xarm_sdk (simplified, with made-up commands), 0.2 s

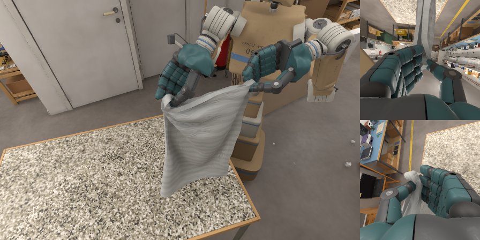R 805 -244 603, 68 -32 -66, -66 -66 -36, 3, tips 0 -18 178, 43 11 183, 14 11 183, -14 11 183, -43 11 183. L 673 -24 632, 53 -76 -38, 79 60 -11, 2, tips 0 25 180, 43 -3 183, 14 -3 183, -14 -3 183, -43 -3 183. Camera 1260 -39 1049, -63 -25 -74, -35 94 -3
right.set_servo_cartesian([804.7, -244.4, 603.1, -151.4, -41.3, -65.0])
right.set_gripper_position(14)
right.move_thumb(0.0, -17.5, 178.3)
right.move_index(42.7, 10.9, 183.0)
right.move_middle(14.2, 10.9, 183.0)
right.move_ring(-14.2, 10.9, 183.0)
right.move_little(-42.7, 10.9, 183.0)
left.set_servo_cartesian([672.6, -24.4, 632.5, -163.5, 66.6, 142.6])
left.set_gripper_position(10)
left.move_thumb(0.0, 24.5, 179.6)
left.move_index(42.7, -3.1, 183.2)
left.move_middle(14.2, -3.1, 183.2)
left.move_ring(-14.2, -3.1, 183.2)
left.move_little(-42.7, -3.1, 183.2)

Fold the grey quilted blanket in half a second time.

right.set_servo_cartesian([804.7, -244.5, 603.5, -151.3, -41.4, -65.1])
right.set_gripper_position(0)
right.move_thumb(0.0, -13.9, 176.8)
right.move_index(42.7, 8.8, 182.0)
right.move_middle(14.2, 8.8, 182.0)
right.move_ring(-14.2, 8.8, 182.0)
right.move_little(-42.7, 8.8, 182.0)
left.set_servo_cartesian([672.5, -24.2, 632.8, -163.6, 66.7, 142.6])
left.set_gripper_position(0)
left.move_thumb(0.0, 20.7, 178.5)
left.move_index(42.7, -1.5, 182.4)
left.move_middle(14.2, -1.5, 182.4)
left.move_ring(-14.2, -1.5, 182.5)
left.move_little(-42.7, -1.5, 182.4)
